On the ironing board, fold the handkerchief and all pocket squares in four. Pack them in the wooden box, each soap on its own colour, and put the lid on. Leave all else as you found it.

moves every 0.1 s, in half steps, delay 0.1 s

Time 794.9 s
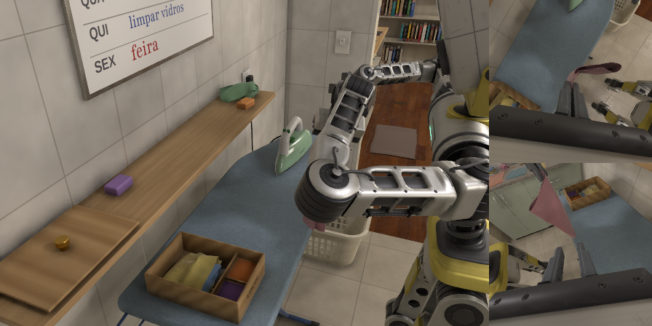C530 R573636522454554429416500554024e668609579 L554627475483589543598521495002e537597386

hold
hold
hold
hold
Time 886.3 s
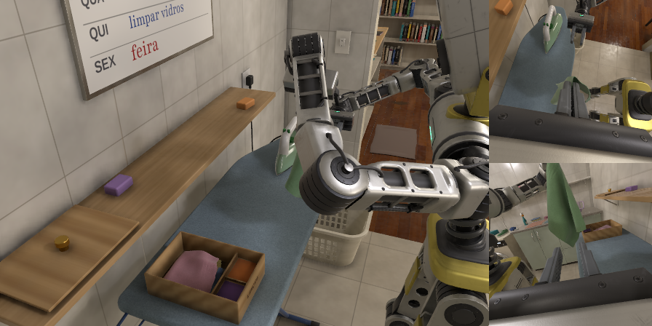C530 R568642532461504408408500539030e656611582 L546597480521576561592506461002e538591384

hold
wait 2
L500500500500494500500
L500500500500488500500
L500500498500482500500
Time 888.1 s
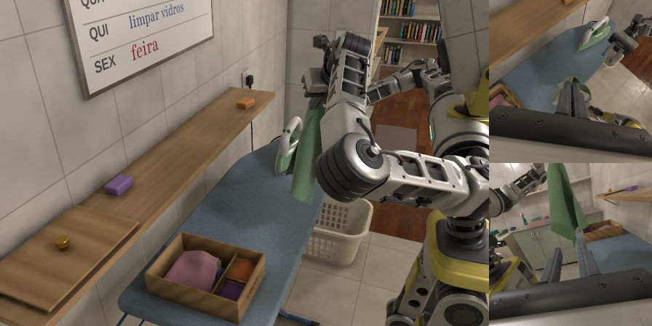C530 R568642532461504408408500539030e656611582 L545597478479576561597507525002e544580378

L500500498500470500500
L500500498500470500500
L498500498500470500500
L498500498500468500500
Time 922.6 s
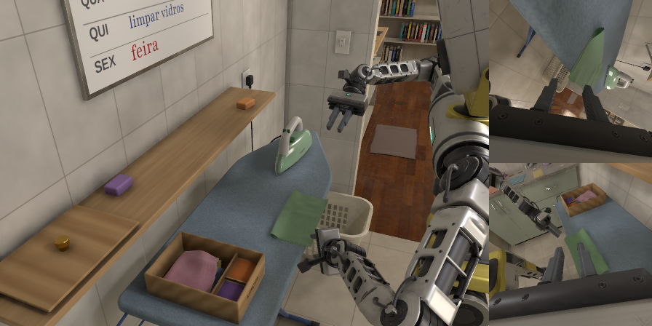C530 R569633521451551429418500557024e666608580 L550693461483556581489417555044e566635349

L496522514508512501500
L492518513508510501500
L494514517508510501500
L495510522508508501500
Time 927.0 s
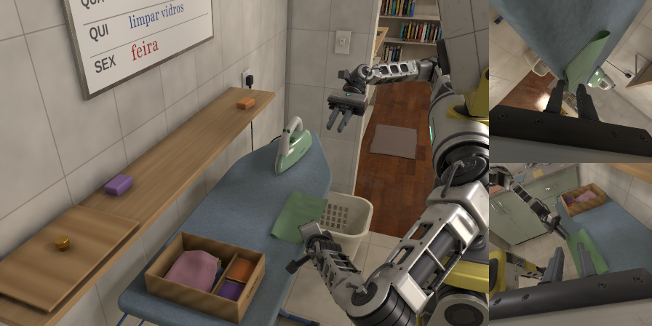C530 R569633521451551429418500557024e666608580 L546692471493547588459418540022e556636358

L498502502501490480500
L496502499501488478500
L496502499503488480500
L496500499502490482500
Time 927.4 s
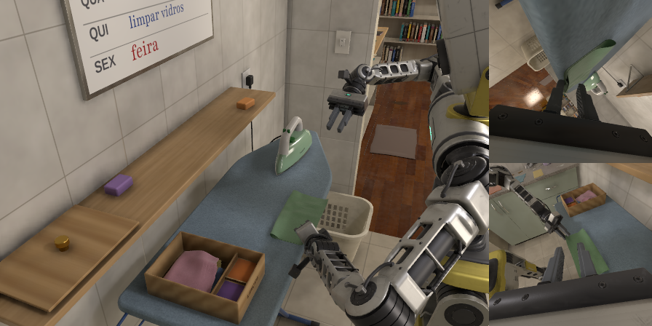C530 R569633521451551429418500557024e666608580 L545692472494547588443426536022e556636358

L498500500500494486500
L498500500501496490500
hold
L500500500500498498500
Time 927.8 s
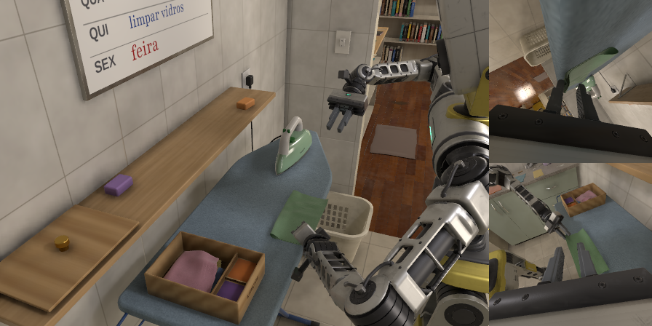C530 R569633521451551429418500557024e666608580 L544692472494547588434432531022e556636358

hold
hold
L500500500500500500494
hold
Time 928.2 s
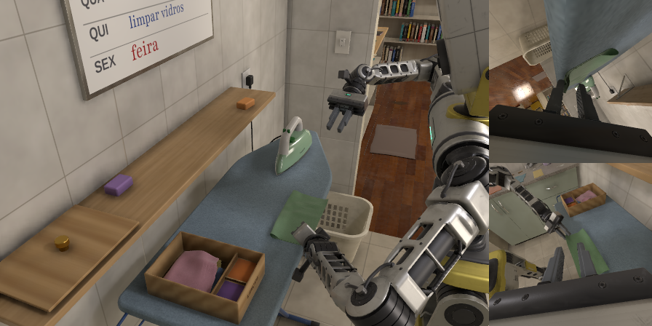C530 R569633521451551429418500557024e666608580 L544692472493547588433433531022e556636358

L502502500500500500494
hold
L500500500500500502497
hold
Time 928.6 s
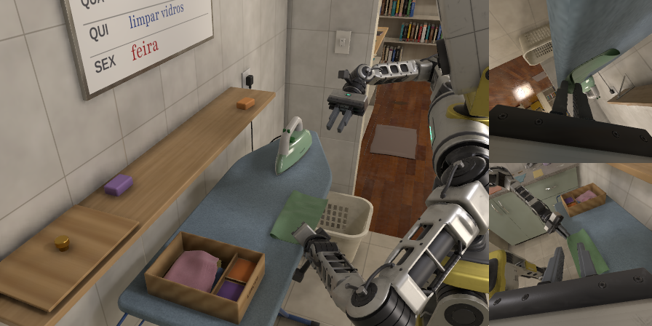C530 R569633521451551429418500557024e666608580 L545692472493547588433433531010e557636358

L500500500500500500497
hold
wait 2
L502502498
L502504498500500500504
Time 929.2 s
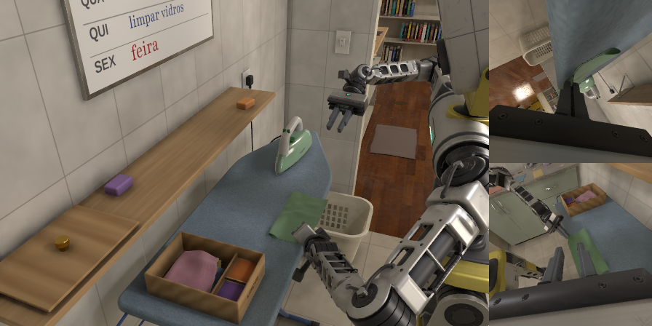C530 R569633521451551429418500557024e666608580 L545692472493547588433432531002e557637358

L502504498
L504504501
hold
L502502498
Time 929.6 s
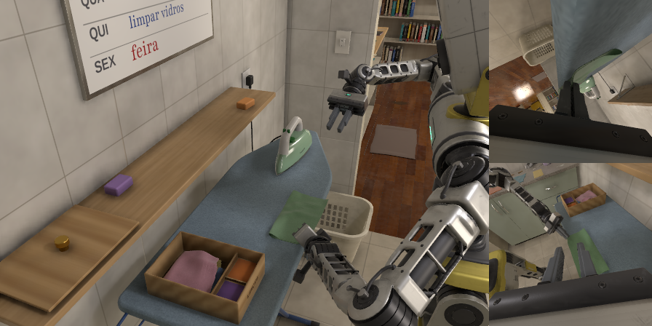C530 R569633521451551429418500557024e666608580 L545693471493547588433432531002e557637358

L502502498
hold
L502502500
hold
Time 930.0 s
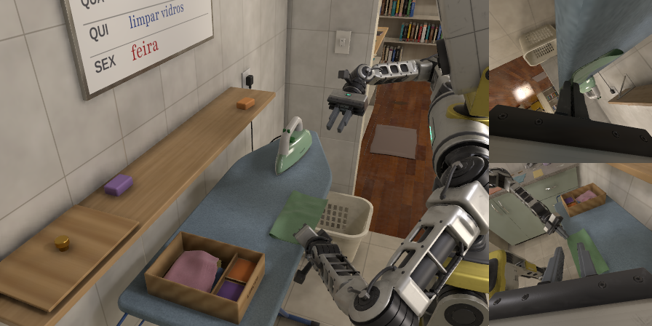C530 R569633521451551429418500557024e666608580 L546693471493547588433432531002e558638358

hold
hold
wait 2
L500496502497504504500
L499490504493506507500e483482506
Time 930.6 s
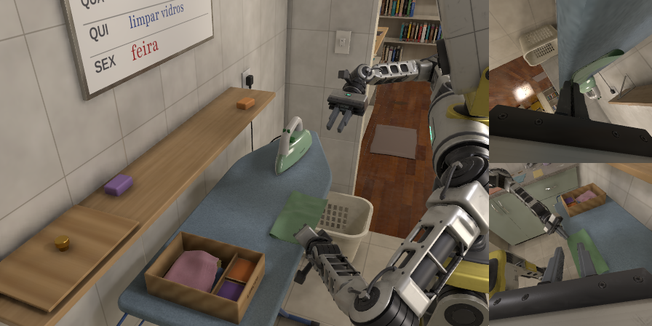C530 R569633521451551429418500557024e666608580 L546693471493547588433432531002e558638358

L501484506489508511500
L501478508488512515500
L501472510485514518500
L499468510484516518500
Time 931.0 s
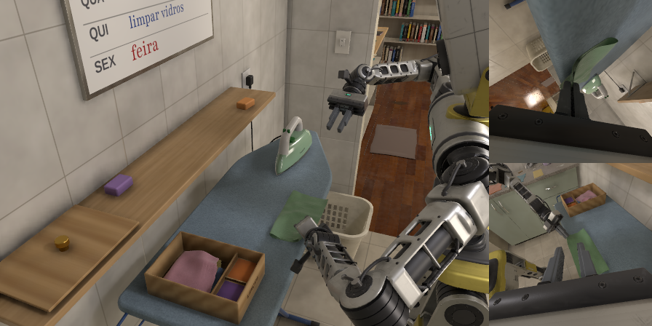C530 R569633521451551429418500557024e666608580 L546689473495553585443429541002e554634359

L501464510482516518500
L501464508482516518500
L501462508480516517500
L501458508480518515500e470446528
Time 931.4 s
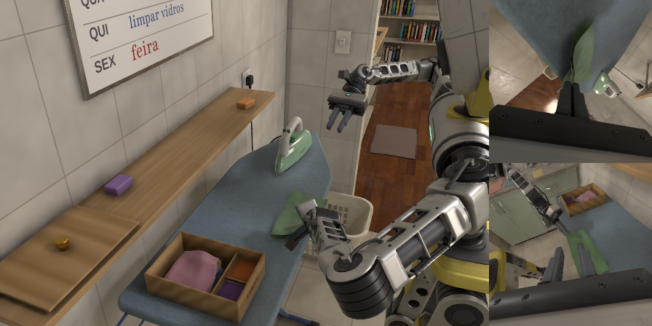C530 R569633521451551429418500557024e666608580 L546682475496564577459429557002e548626363

L501456508480518514500e472442531
L501454508480518514500e476446529
L501454506480518514500e480450530
L501452506480518512500e482448530
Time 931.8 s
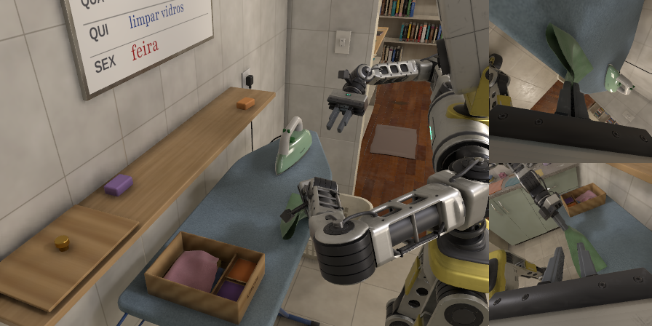C530 R569633521451551429418500557024e666607580 L546672476498574567475435572002e542614369

L501448506483520510500e487444524
L501444504485520510500
L501440504487522508500
L501440504487522506500
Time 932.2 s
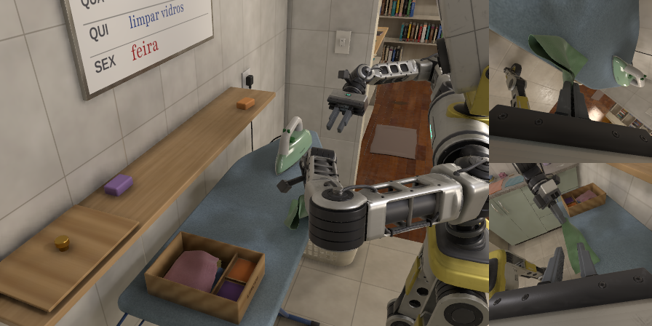C530 R569633521451551429418500557024e666607580 L546660477501582557492443582002e540602375

L501448504487520508500
L501456504487520510500
L502466502484518512500
L500474500482514516500
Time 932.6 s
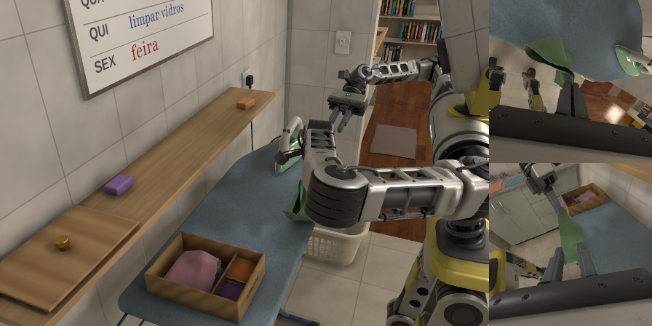C530 R569633521451551429418500557024e666607580 L547649478504588548509452587002e539595379

L500478500482512518500
L500480498479510519500
L500482498479510521500
L500484498479512521500e507458539
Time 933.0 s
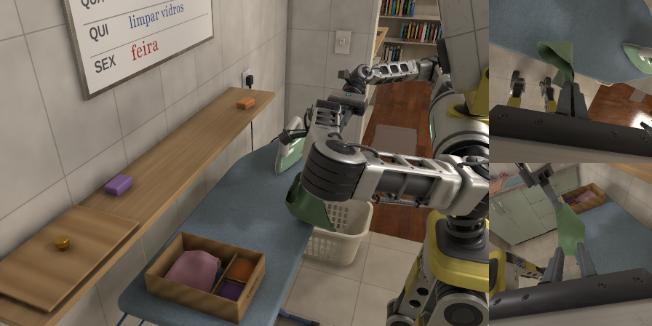C530 R569633521451551429418500557024e666607580 L547644478494594534523468592002e538587387

L502486498479512521500
L503486496481510524500
L503486496481510524500
L503486496481510524500
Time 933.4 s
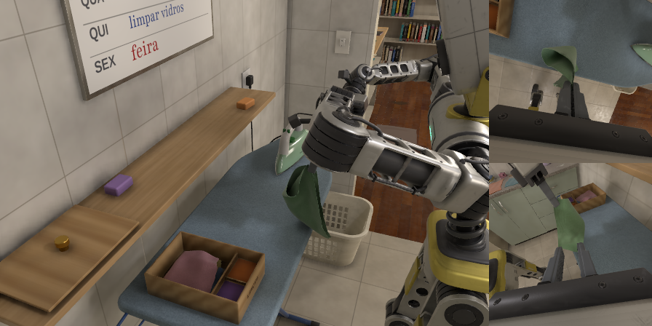C530 R569633521451551429418500557024e666608580 L547641477480596521534487593002e540579395

L504486497481510522500
L504486497481512522500
L504484497483514522500
L504482497485514520500
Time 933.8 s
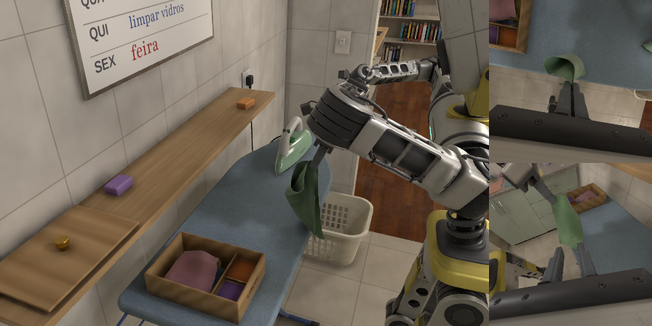C530 R569633521451551429418500557024e666608580 L548638476465593510543506590002e543572404

L504482497485514518500
L504482497488516515500
L506480497493522509500
L507480495497526504500e507488477
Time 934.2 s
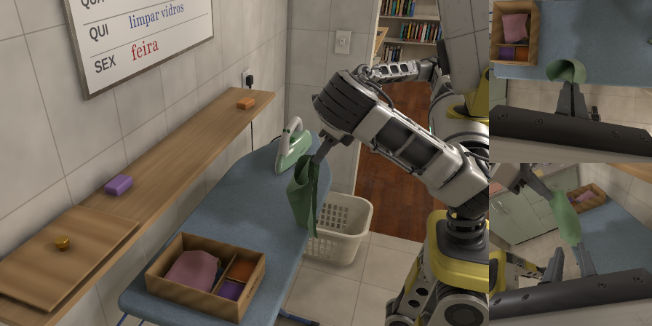C530 R569633521451551429418500557024e666608580 L549634476455589506552521583002e546567408

L507480491500528502500
L508480487500530500500
L508482487500530498500
L508484489500526498500
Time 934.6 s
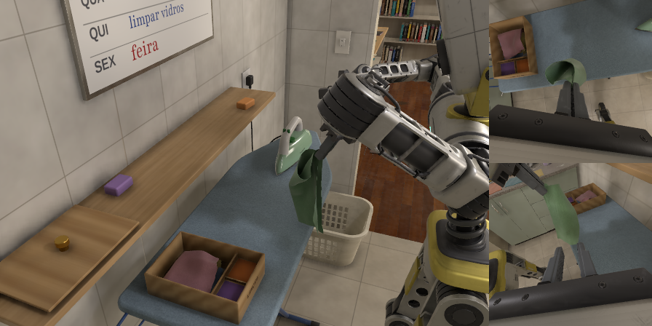C530 R569633521451551429418500557024e666608580 L551630473456588516569522569002e547566401

L507486491500520498500
L505490493500514498500
L503496496500508500500
hold
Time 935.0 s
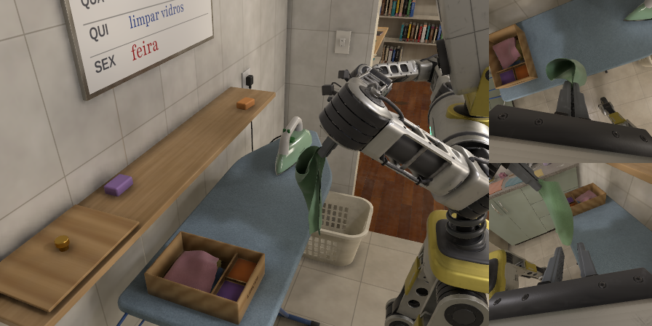C530 R569633521451551429418500557024e666608580 L552627471460589522578521559002e546567394

hold
hold
hold
hold
